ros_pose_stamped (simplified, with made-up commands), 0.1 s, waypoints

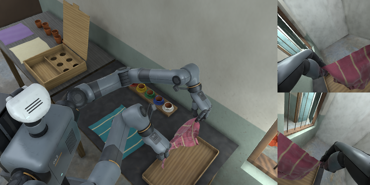R 517 86 1081, 12 9 -99, 83 -55 6, 0, tips 15 43 123, 24 51 125, 6 49 126, -13 47 121. L 650 283 1088, -4 -15 -99, -83 56 -5, 0, tips 15 -42 124, 24 -51 125, 6 -51 127, -13 -47 121. Base. Camera 511 -397 1945, -13 67 -73, 98 20 0
right_pose: {position: {x: 0.5173, y: 0.0860, z: 1.0810}, orientation: {x: -0.877, y: -0.475, z: -0.075, w: 0.008}}
right_gripper: {position: 0.0000}
right_thumb: {thumb_x: 0.0151, thumb_y: 0.0434, thumb_z: 0.1234}
right_index: {index_x: 0.0238, index_y: 0.0512, index_z: 0.1251}
right_middle: {middle_x: 0.0056, middle_y: 0.0492, middle_z: 0.1256}
right_ring: {ring_x: -0.0126, ring_y: 0.0474, ring_z: 0.1210}
left_pose: {position: {x: 0.6502, y: 0.2832, z: 1.0876}, orientation: {x: 0.466, y: -0.881, z: 0.058, w: 0.052}}
left_gripper: {position: 0.0000}
left_thumb: {thumb_x: 0.0152, thumb_y: -0.0416, thumb_z: 0.1243}
left_index: {index_x: 0.0238, index_y: -0.0511, index_z: 0.1251}
left_middle: {middle_x: 0.0056, middle_y: -0.0513, middle_z: 0.1266}
left_ring: {ring_x: -0.0126, ring_y: -0.0475, ring_z: 0.1209}
base: {forward: 0.0000, left: 0.0000, turn_left: 0.000}

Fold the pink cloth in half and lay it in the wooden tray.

right_pose: {position: {x: 0.5431, y: 0.0702, z: 1.0783}, orientation: {x: -0.878, y: -0.474, z: -0.072, w: 0.013}}
right_thumb: {thumb_x: 0.0192, thumb_y: 0.0644, thumb_z: 0.1144}
right_index: {index_x: 0.0229, index_y: 0.0359, index_z: 0.1184}
right_middle: {middle_x: 0.0056, middle_y: 0.0413, middle_z: 0.1214}
right_ring: {ring_x: -0.0131, ring_y: 0.0481, ring_z: 0.1209}
left_pose: {position: {x: 0.6742, y: 0.2705, z: 1.0851}, orientation: {x: 0.464, y: -0.883, z: 0.056, w: 0.052}}
left_thumb: {thumb_x: 0.0195, thumb_y: -0.0665, thumb_z: 0.1141}
left_index: {index_x: 0.0228, index_y: -0.0377, index_z: 0.1189}
left_middle: {middle_x: 0.0056, middle_y: -0.0414, middle_z: 0.1217}
left_ring: {ring_x: -0.0121, ring_y: -0.0475, ring_z: 0.1209}
